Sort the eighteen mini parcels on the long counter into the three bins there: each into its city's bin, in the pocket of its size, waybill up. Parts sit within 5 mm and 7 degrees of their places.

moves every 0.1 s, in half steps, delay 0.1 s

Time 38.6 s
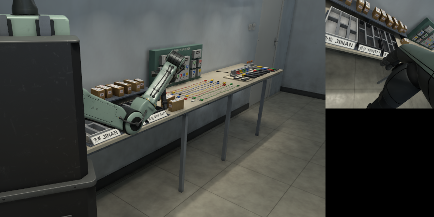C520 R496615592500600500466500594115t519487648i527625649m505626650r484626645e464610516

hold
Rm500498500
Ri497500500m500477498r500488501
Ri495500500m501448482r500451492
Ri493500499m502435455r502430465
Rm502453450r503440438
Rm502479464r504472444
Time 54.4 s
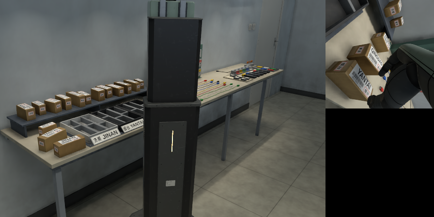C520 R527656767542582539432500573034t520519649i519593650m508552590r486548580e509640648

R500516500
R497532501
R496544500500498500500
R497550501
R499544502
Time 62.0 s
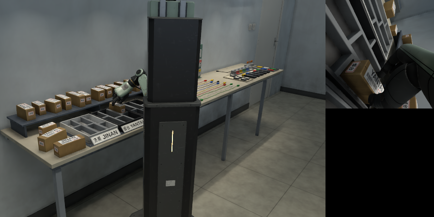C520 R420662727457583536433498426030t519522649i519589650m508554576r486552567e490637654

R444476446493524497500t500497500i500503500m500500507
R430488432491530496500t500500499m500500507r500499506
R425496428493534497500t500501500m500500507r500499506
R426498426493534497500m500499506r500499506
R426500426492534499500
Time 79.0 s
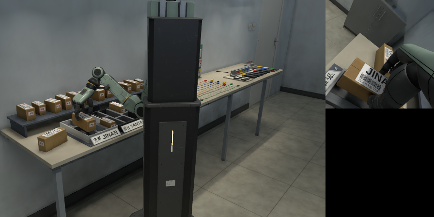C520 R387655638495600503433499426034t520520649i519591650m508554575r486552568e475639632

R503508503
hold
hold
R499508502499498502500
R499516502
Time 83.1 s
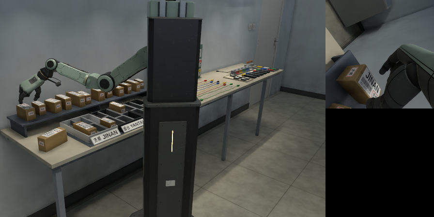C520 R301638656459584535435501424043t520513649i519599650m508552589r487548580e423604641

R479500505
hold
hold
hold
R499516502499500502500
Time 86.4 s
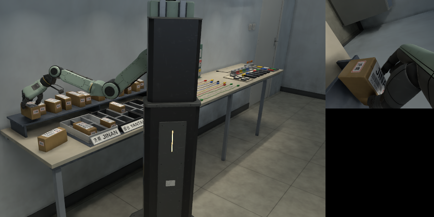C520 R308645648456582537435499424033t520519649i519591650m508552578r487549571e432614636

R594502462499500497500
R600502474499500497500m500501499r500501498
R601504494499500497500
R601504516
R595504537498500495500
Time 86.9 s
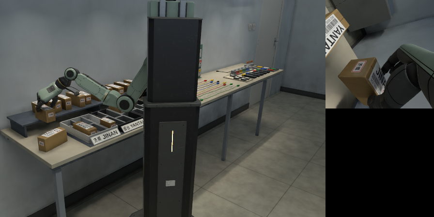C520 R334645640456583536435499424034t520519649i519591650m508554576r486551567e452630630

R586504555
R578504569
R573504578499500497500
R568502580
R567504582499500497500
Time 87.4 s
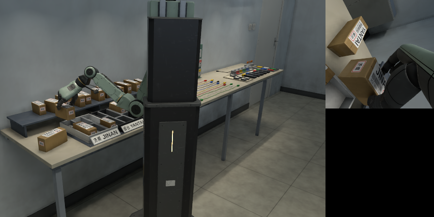C520 R358646654458584535436499424034t520519649i520591650m508554576r487551567e468637634

R562514578500500496500
R555526569
R541534550
R522538526
R507530509
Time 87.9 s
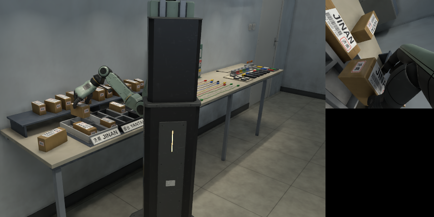C520 R374651673459585534436499423034t520519649i520591650m508554576r487551567e477639637

R501514503
hold
hold
R500498500498500499500
hold
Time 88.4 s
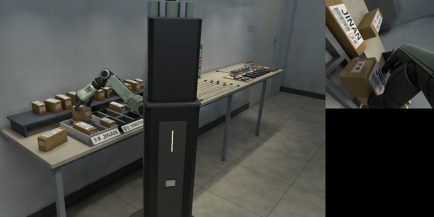C520 R374655674459585534436500423034t520519649i520591650m508554576r487551567e479640637

hold
R503506499500502500500
R504514500498504499500
R503518499
R500518500
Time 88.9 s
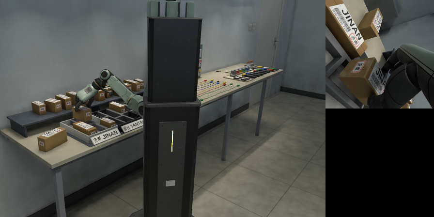C520 R375657674460585533435499424034t520519649i520591650m508554576r487551567e479640637

R497518503
R497518503
R500524500503500503500
R504534495504500506500
R507536494504500506500
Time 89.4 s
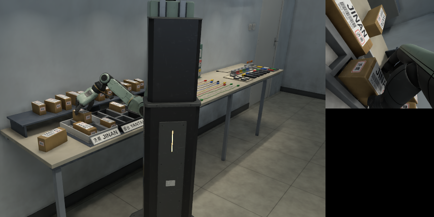C520 R374663675460585534434499425034t520519649i520591650m508554576r487551567e481640635

R506530496505500504500
R505516498503500503500
hold
hold
Rt500508499i501492499
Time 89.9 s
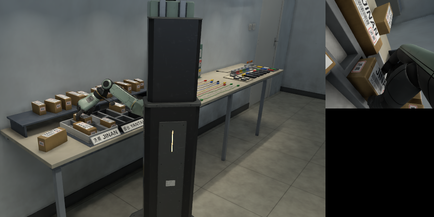C520 R375669674457582536434499425034t520519649i519591650m508554576r487551567e485642632

Rt500503500i500497500
R500496500t500499500i500501500
R500494500
R498482499t500499500i500501500
R494468500t500499500
R472454500t500497500i500503500
R446448501t500497500
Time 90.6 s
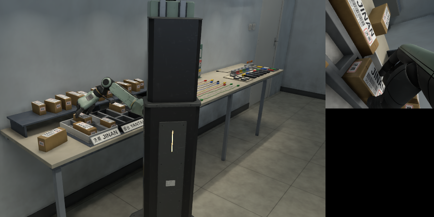C520 R375665674457582537434499425038t520517649i519593650m508554576r487551567e484641633

R425448501t500499500i500503500m500499506r500498505
R413450503t500501500m500498509r500499506
R407452502502498501500m500498509r500499506
R407454502m500500507r500499507
R407454502m500500505r500499506
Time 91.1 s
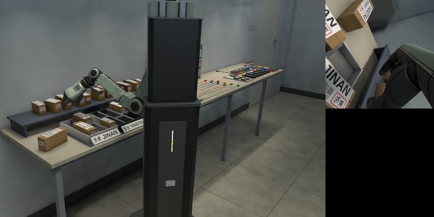C520 R354651675457582537435500424039t520515649i519596650m508552584r487550573e465634641

R407454502r500499505
R407454502
R407454502
R407456502502498501500
R408462501
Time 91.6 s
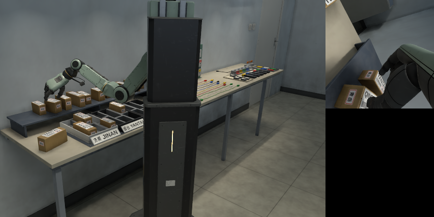C520 R328639676457582537435500424039t520516649i519596650m508552589r487548579e442620648

R420480501
R437504501
R463524503
R482532502
R495522502
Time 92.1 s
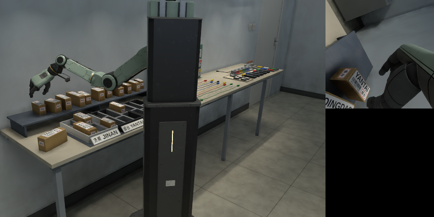C520 R308637676457582537435501424039t520516649i519596650m508552589r487548579e427604650

R500508500
hold
hold
Rt500502500i500498500
Rt500505500i500495500
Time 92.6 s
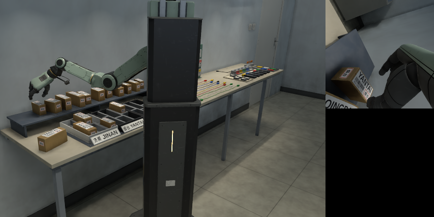C520 R307639676456582537436500423039t520516649i519596650m508552589r487548579e427605650

Ri500495500
Rt499500500i500499500
Rt500504499i501495499r500500499
Rt500501500i500499500r500500501
R500502500i500498500
R499514502500502500500t500500501i499501500r500500501
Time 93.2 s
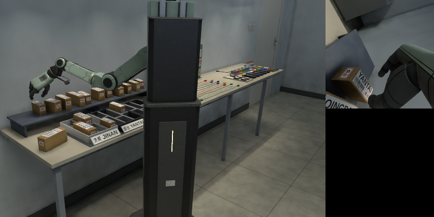C520 R307639676456582537436500423030t519521648i520589650m508552589r487548579e427605650

R499528504t500501500
R499538504500502500500
R499540502
R500536500
R500526500
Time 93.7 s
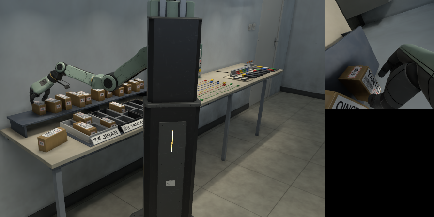C520 R307647677457582538434500424030t519522649i519590650m508552589r487548580e428605650

R500512500
hold
hold
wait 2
Ri500499500
Rt500504500i500496500
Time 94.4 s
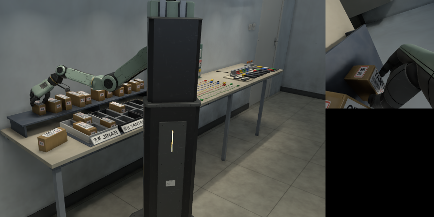C520 R307650677457582538434500424030t519522649i519590650m508552589r487548580e428606650

Ri500495500
R500500500t500504500i500495500
Rt500499500i500499500
Rt501503499i501496499r500500499
Rt501508499i501493499m500500497r500500496
Rt501511498i501490498m500500496
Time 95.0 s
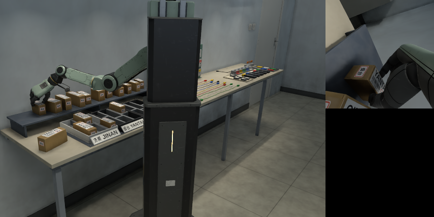C520 R307651677457582538434500424026t519524648i520586650m508552589r487548580e428606650

Rr500500496
R500482500m500500496r500500497
R500460500i501490499m500500496r500500497
R502430501m500500496r500500497
R504408501m500500496r500501497
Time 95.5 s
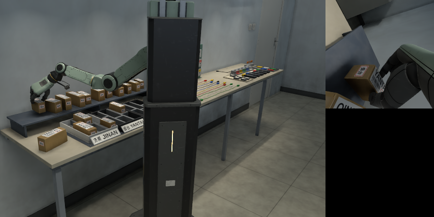C520 R307645677457582538435500424024t520526648i519586650m508552582r487548574e428605650

R513402505
R527410508498500499500m500500496r500501497
R554434517497500497500
R578460526m500501498r500501497
R595486531
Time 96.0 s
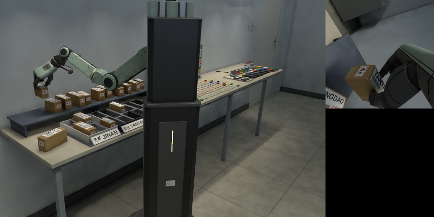C520 R318622680457583537435500424024t520526648i519586650m508552577r487550569e431607653

R603502534499500497500m500502499r500502498
R605510534497500497500
R603512534497500497500
R605512534
R605512534498500495500
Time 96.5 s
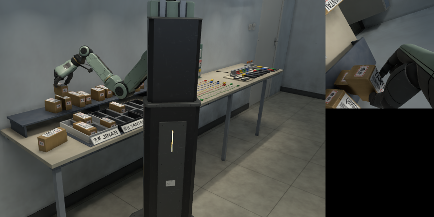C520 R344623688458583536435499424025t520526648i519586650m508554576r487552567e444618655

R605512532
R605512534
R605512534497500497500
R603512534
R601518533500500496500
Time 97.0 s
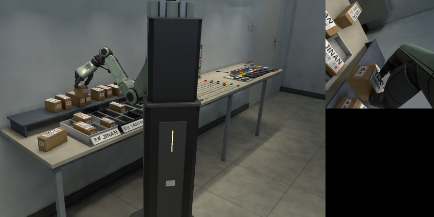C520 R373625696459584534435499424025t520526648i519586650m508554576r487552567e461627657

R599530532498500495500
R582552526
R559574519
R534590511499500497500
R514598503
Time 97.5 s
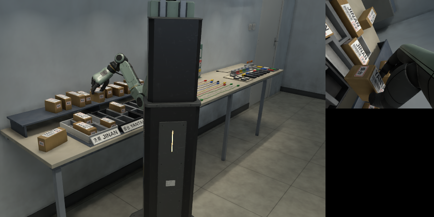C520 R394639703460586533435499424025t520526648i519585650m508554576r487552567e476634654

R502584501
R500560500501500498500
R501530498
R503510499
hold
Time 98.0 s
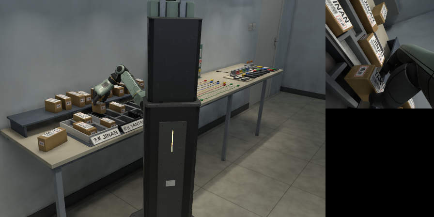C520 R395656703461586533435500424025t520526648i519585650m508554576r487552567e481638648

hold
R501504503498498499500
R500510504496496499500
R501514503
R500516500
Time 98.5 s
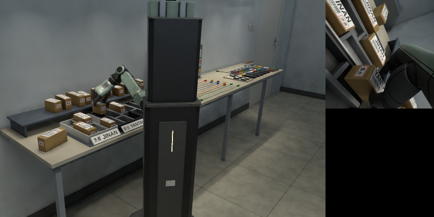C520 R395658704461587531437499423025t520526648i519585650m508554576r487552567e481637649

R497518501
R497518503
R500526500502500505500
R506536496505500508500
R508536495507500509500
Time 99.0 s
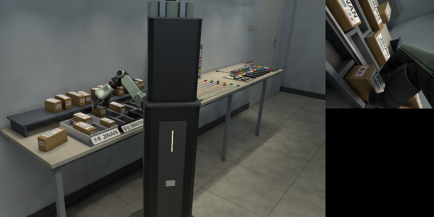C520 R395664704459586532437498423025t520526648i519585650m508554576r487552567e482638647

R507530494506500507500
R503516497505500504500
hold
R500500500
hold
